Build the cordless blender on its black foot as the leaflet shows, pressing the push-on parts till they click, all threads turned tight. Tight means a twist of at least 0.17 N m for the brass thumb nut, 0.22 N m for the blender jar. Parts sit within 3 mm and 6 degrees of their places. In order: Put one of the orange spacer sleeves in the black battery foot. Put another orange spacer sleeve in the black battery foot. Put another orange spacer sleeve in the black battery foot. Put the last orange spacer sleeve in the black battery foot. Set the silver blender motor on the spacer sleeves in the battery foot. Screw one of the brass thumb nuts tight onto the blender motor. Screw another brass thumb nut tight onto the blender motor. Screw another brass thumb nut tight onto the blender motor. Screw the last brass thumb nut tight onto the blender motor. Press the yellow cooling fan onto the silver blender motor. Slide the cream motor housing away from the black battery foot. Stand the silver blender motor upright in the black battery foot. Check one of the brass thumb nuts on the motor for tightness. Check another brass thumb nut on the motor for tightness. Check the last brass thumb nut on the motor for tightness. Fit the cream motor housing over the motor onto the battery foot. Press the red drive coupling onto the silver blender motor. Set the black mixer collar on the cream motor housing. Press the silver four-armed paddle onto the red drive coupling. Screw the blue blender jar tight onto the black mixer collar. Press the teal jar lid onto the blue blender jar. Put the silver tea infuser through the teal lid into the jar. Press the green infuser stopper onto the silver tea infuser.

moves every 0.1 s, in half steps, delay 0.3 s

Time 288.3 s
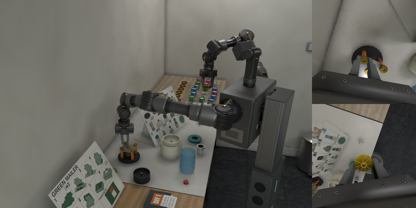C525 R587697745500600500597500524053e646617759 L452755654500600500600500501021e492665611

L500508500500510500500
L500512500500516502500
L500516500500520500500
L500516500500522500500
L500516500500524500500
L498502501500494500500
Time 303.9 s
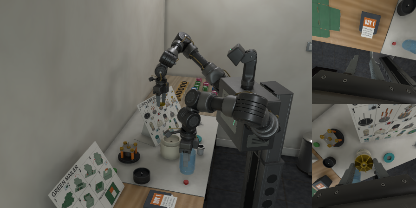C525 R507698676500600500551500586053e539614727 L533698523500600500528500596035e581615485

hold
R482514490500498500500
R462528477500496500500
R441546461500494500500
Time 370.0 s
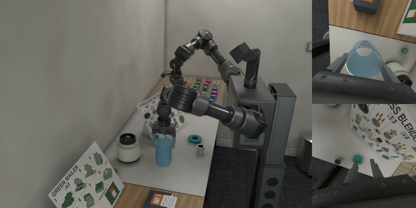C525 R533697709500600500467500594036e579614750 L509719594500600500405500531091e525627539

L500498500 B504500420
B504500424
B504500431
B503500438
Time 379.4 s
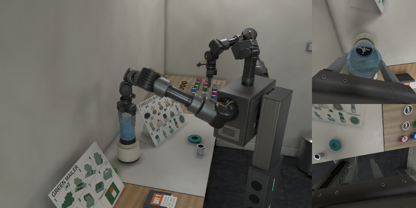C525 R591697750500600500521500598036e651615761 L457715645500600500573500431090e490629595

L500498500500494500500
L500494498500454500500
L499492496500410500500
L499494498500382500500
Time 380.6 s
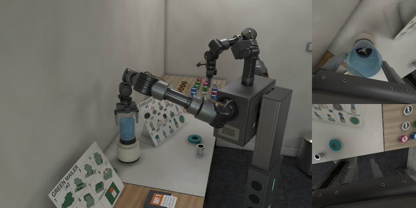C525 R591697750500600500521500598036e651614761 L457716645500600500593500536107e488634594

L500500500500376500500
L500498500500374500500e502494500
L500500500500374500500
L500500500500376500500e502494500
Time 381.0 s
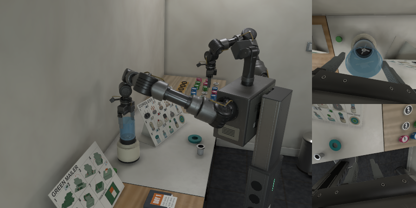C525 R591697750500600500521500598036e651614761 L457716645501600500538500593107e488634593

L500500498500376500500
L500500498498376500500e503494503
L500500498498382500460
L500500500500422500460
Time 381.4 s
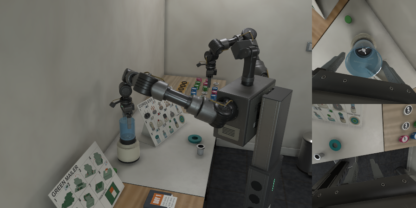C525 R591697750500600500521500598036e651614761 L457716645500600501458500591107e488634593

L502500500500464500460
L500500500500492500460
L500500500500500500460
L500500500500500500490
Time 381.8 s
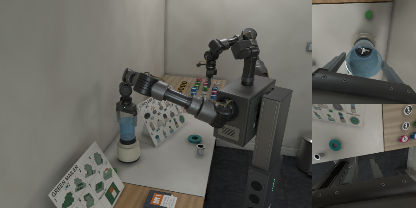C525 R591697750500600500521500598036e651614761 L457716645500600500412500547096e488634593

L500500500500500500490
L500500500500500500490
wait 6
L500502500500522500500
L500508500500562500500
L500514500500596500500
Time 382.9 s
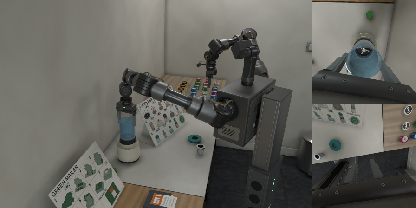C525 R591697750500600500521500598036e651614761 L457716645500600500411500545091e487635593

L500520500500610500500
L500522500500612500500
L500526500500614500500
L500526500500616500500
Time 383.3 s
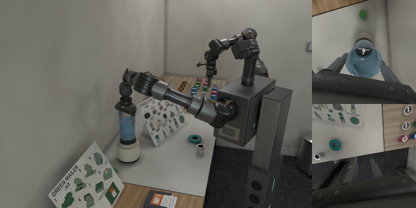C525 R591697750500600500521500598036e651614761 L457716645500600500431500572091e488634593

L500528500500614500500
L500528500500614500500
L500530500500614500500
L498530500500616500500
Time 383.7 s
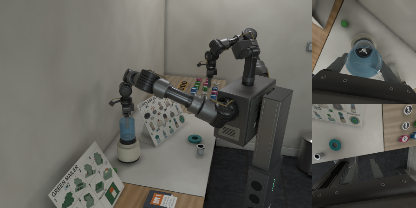C525 R592697750499600500521500598036e651614761 L457716645500600500497500600091e489631595

L499528498500614500500
L500528498500614500500
L499530498500604500500
L499530498500580500500
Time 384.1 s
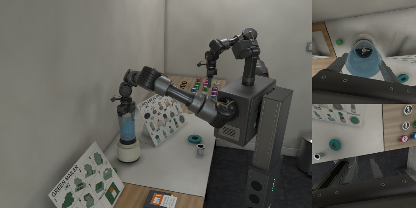C525 R592697750499600500521500598036e651614761 L457716645500600500572500569091e491627596

L499530498500556500500
L498530500500544500500
L498530500500540500500
L499530498500540500500
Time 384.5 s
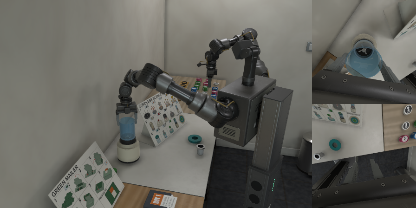C525 R592697750499600500521500598036e651614761 L457716646500600500598500520091e492625597

L499530498500540500500
L499530498500542500500
L499530498500538500500
L498530500500530500500
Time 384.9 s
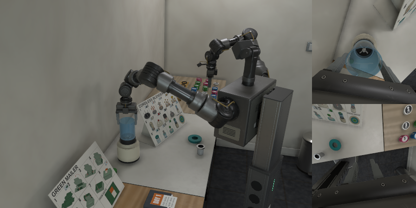C525 R592697750499600500521500598036e651614761 L457716646500600500600500493091e493624598

L499530498500520500500
L499530498500516500500
L496504501500498500500
hold
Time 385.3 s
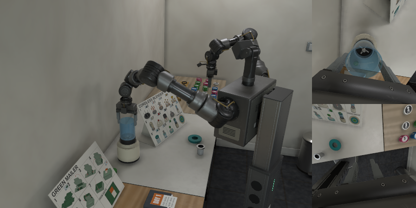C525 R592697750499600500521500598036e651614761 L457716646500600500596500470091e494623599

hold
hold
hold
L496504501500498500519
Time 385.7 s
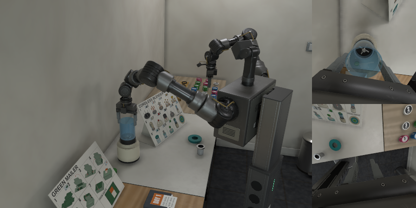C525 R591697750500600500521500598036e651615761 L457716646501600500595499469091e494623598

hold
hold
hold
hold
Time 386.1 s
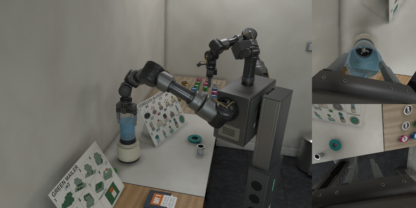C525 R591697750500600500521500598036e651614761 L457716646500600500595500469097e494623598

hold
hold
hold
hold
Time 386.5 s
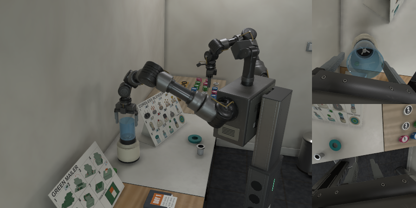C525 R591697750500600500521500598036e651614761 L457717646500600500595500469110e494623599

L500496500
L500472500e505490495
L503444503e506486493
L521428524e508486500
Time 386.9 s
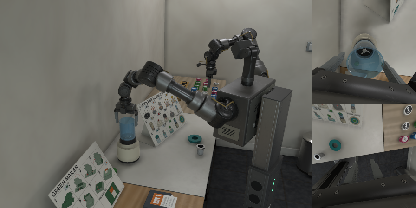C525 R591697750500600500521500598036e651614761 L457717646500600500595500469110e494623598

L547434546e508492516
L571458572e512496536
L588486587500498500500
L601514586
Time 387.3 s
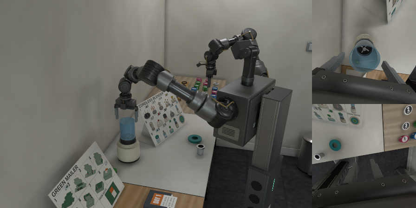C525 R591697750500600500521500598036e651614761 L458708647500600500595500469110e495621598

L608534573
L609548559
L610560549500498500500
L611564543
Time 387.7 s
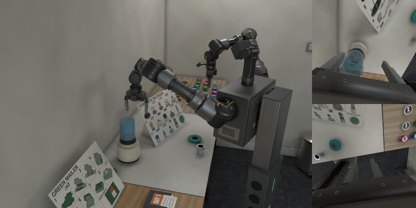C525 R591697750500600500521500598036e651614761 L476705664500600500596500470110e497621607

L614568539
L612568539500498498500
L612568539e515538567
L612570539e523538575
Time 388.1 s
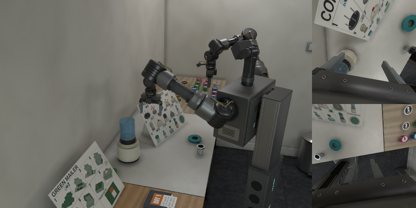C525 R591697750500600500521500598036e651614761 L494714672499600500596501471110e497625613

L610568539
L612570539500498500500
L610568539
L610568539
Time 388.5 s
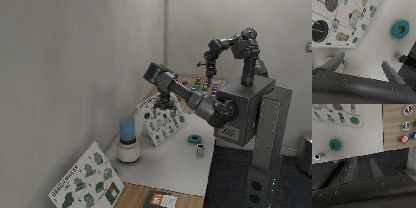C525 R591697750500600500521500598036e651614761 L515727680500600500596500472110e500632626

L612568539
L612568539
L609570536502498500500
L595568533
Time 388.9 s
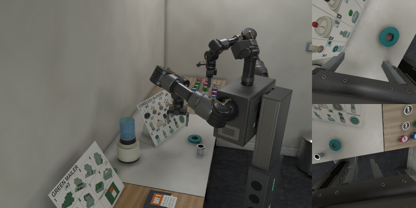C525 R591697750500600500521500598036e651614761 L536741687500600499596500473110e508642642

L580566527
L553558519
L531548509500500498500
L511532505
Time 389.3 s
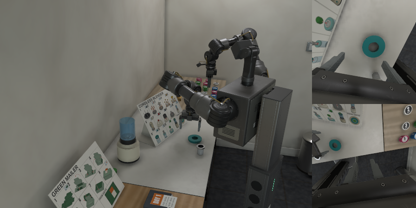C525 R591697750500600500521500598036e651614761 L557754695499600500597500474110e520654657

L504516501
hold
hold
hold
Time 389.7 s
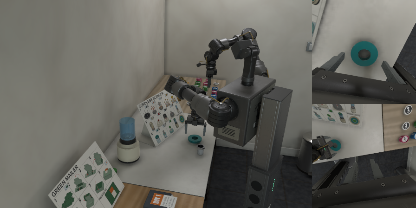C525 R591697750500600500521500598036e651614761 L565764697500600500597500474110e526662662

hold
L500512500e507502504
L500526500
L500536498
L500534500e498536501
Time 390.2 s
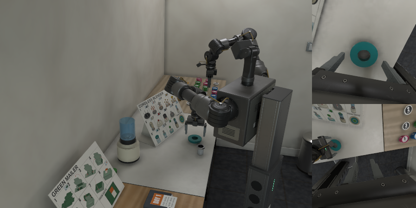C525 R591697750500600500521500598036e651614761 L565764697500600500597500474110e527663662

L500530500e496540499
L500524500e496538499
Le497520497
hold
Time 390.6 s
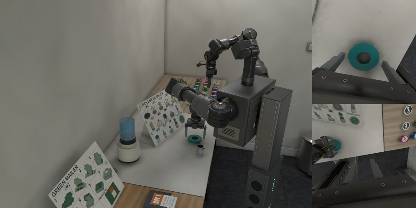C525 R591697750500600500521500598036e651614761 L565770697500600500597500474110e527666662

hold
L500502498500500500460
L500500500500500500460
L500500500500500500460
